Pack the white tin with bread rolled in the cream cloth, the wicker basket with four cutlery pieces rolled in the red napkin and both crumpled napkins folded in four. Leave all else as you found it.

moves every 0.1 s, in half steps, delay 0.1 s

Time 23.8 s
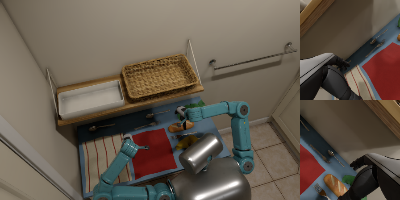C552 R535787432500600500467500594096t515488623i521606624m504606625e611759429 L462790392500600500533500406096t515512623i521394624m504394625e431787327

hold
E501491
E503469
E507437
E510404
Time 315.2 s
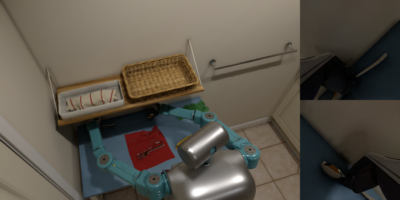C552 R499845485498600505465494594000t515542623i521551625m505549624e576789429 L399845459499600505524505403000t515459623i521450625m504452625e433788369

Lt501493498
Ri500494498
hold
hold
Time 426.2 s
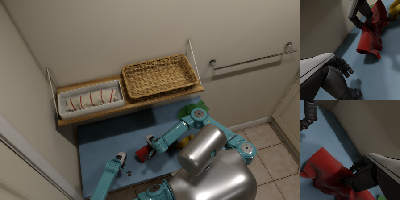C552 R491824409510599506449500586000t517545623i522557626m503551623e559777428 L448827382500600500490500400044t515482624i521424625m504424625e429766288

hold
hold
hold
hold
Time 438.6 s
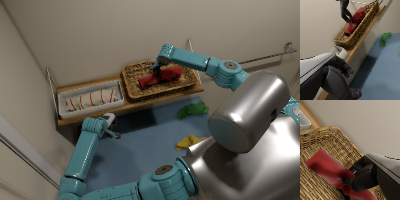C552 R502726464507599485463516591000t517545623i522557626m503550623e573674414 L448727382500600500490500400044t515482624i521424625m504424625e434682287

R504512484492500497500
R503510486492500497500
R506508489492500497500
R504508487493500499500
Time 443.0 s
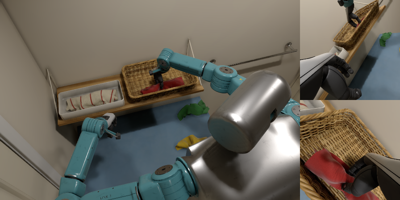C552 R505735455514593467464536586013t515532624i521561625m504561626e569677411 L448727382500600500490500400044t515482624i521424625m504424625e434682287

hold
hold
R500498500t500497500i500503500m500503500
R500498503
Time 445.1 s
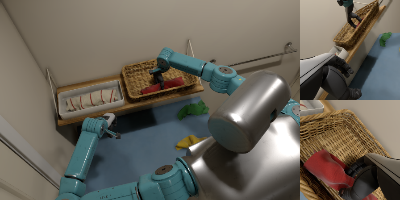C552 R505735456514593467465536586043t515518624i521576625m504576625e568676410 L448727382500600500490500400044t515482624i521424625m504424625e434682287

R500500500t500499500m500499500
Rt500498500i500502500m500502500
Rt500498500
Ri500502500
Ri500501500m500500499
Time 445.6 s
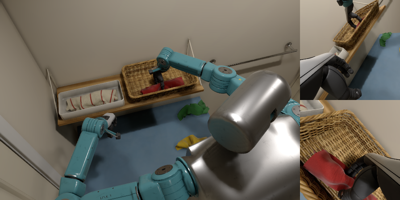C552 R505735456514593467464536586048t515515624i521579625m504579625e568676410 L448727382500600500490500400044t515482624i521424625m504424625e434682287

Rt500498500i500502500m500501500
R499498501
hold
Rm500501500
hold
R501500501
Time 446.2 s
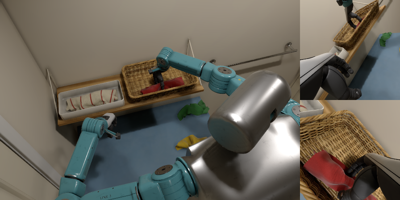C552 R505734456514593467465536586051t515514624i521580625m504580625e567676409 L448727382500600500490500400044t515482624i521424625m504424625e434682287

hold
hold
hold
R500496500
R499492501501500501500t500499500i500501500
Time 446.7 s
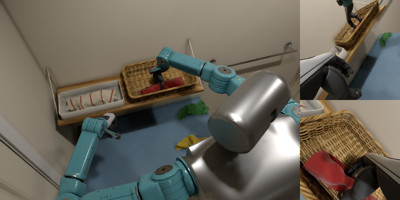C552 R505734456514593467465536586051t515514624i521580625m504580625e567676410 L448727382500600500490500400044t515482624i521424625m504424625e434682287

R500488503
R500488503503500500500m500501500
R499486501504502501500
R499484501506502503500
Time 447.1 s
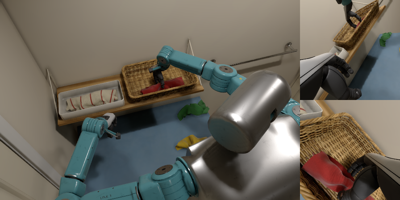C552 R504731457513594469465533587053t515513624i521581625m504581625e569675411 L448727382500600500490500400044t515482624i521424625m504424625e434682287

R501480501506502503500
R501478499506502503500
R501476499508502503500
R501474499508502503500e525486517
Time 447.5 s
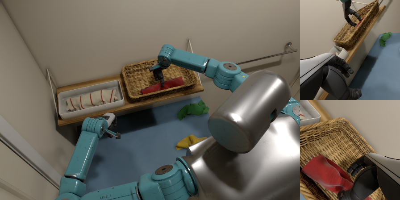C552 R505726457510596475465527590053t515513624i521581625m504581625e574675415 L448727382500600500490500400044t515482624i521424625m504424625e434682287

R504472496510502504500
R504470496510502504500
R506470494511502503500
R506470494511502503500
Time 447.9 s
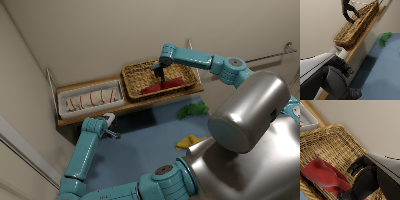C552 R505721457507598481466520592053t515513624i521581625m504581625e580672419 L448727382500600500490500400044t515482624i521424625m504424625e434682287

R504474493510500504500
R506476494510502504500
R506478494510502504500
R504480496510502504500
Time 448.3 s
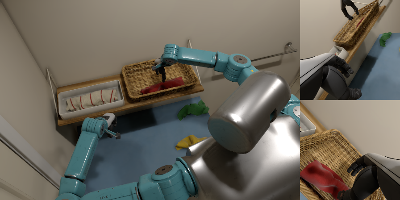C552 R506716456504599489467511594053t515513624i521581625m504581625e585670421 L448727382500600500490500400044t515482624i521424625m504424625e434682287

R503486497
hold
hold
hold
R517496486503496500500t500501500i500499500m500499500 L504500501500498500500
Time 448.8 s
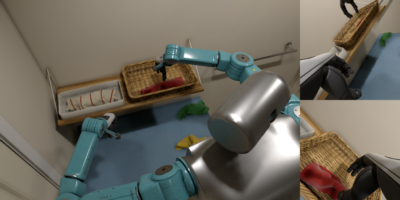C552 R507714455503600492467509594053t515513624i521581625m504581625e586670422 L448727382500600500490500400044t515482624i521424625m504424625e434682287

R536494471504492501500t500502500i500498500m500497500 L508500503
R548494464506490503500t501505500i500497500m500498500 L513500504500498500500
R551494464506488503500t500502500m500498500 L513500504500496500500
R556494462506488500500t500504500i500497500m500498500e569494516 L513502504500496500500
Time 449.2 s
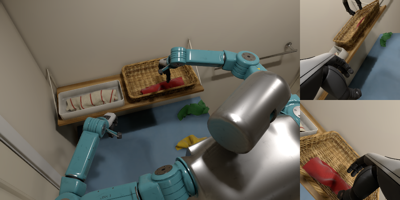C552 R514713450501600496461505592048t515516624i521579625m504579625e598671426 L450727383500600500492500400044t515482624i521424625m504424625e434683288

R557496461506488500500t501509499i500493499m500496499 L514504506500496500500
R560496461504486501500t500501500i500499500m500499500 L517504506500496500500
R563500464501486501500 L520504506499496501500
R563502469500486500500 L521504507
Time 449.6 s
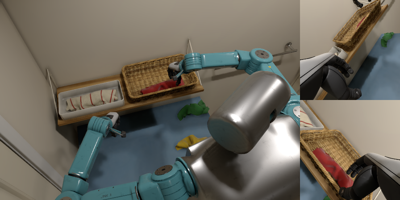C552 R526712442500600500453500588040t516520624i521575625m504576625e613671428 L453728384500600500495500400044t515482624i521424625m504424625e434685290

R561506474499486499500 L520506509500496500500
R558510477499486499500t500499500 L518508507
R557514478499488499500 L520510506500498500500
R553516482500490500500 L520512506500498500500
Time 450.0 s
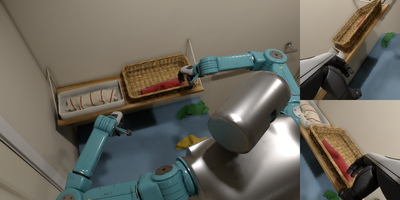C552 R540714436500600500443500582044t515518624i521576625m504577625e627673427 L458729386500600500497500400044t515482624i521424625m504424625e435688292

R547520485500490500500 L520512506
R540522489499492499500 L518512507500498500500
R535520493499492499500 L517510506
R533520496 L514510506
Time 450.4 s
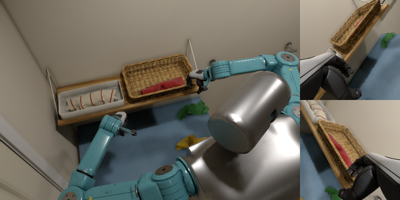C552 R549717433501600500439500579044t515517624i521576625m504577625e637675425 L461732387500600500498500400044t515482624i521424625m504424625e435691295

R528518497500494500500 L513508504
R516512499 L508506503
R506504500
R500500500
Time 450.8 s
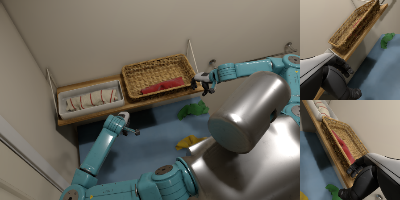C552 R553720433500600500436500577044t515517624i521576625m504577625e642676423 L463733387500600500498500400044t515482624i521424625m504424625e436692296

hold
hold
B498499495
B492497481
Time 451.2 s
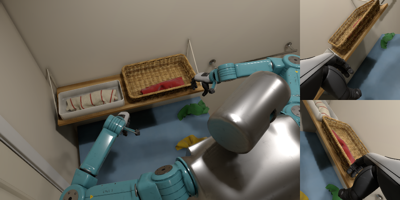C552 R554720433501600500436500577044t515517624i521576625m504577625e643676422 L464733388500600500498500400044t515482624i521424625m504424625e436692296

Rm500499500 B484495463
B478494451
B478494450
B482495460
